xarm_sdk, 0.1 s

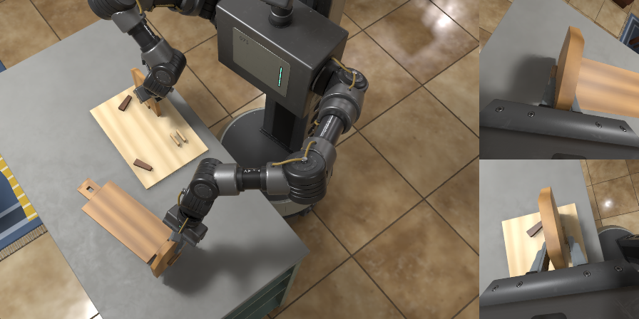R 370 -266 99, -12 -49 -87, -97 23 0, 34. L 693 158 116, 50 -5 -87, 4 -100 9, 15. Base. Camera 918 568 1544, -34 -28 -90, -65 76 1
right.set_servo_cartesian([370.2, -266.1, 99.1, 179.9, -30.1, -103.0])
right.set_gripper_position(262)
left.set_servo_cartesian([693.5, 157.6, 115.6, 174.3, -29.6, 5.1])
left.set_gripper_position(116)
base.move(0.0, 0.0, 0.0)

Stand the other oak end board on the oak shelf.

right.set_servo_cartesian([367.6, -271.4, 89.5, 179.9, -30.0, -103.0])
left.set_servo_cartesian([692.5, 157.6, 117.4, 173.0, -29.9, 5.8])
left.set_gripper_position(0)
